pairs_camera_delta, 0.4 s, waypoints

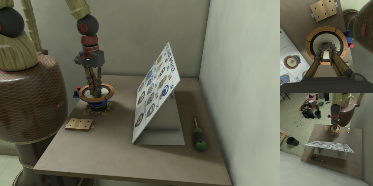R -194 -15 923, 1 87 49, -91 -19 36, 16. Camera 539, -1 -87 -49

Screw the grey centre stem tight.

position x=+0 y=+0 z=-1 rotation rx=+0.9 ry=+50.5 rz=+28.5 grip=-8
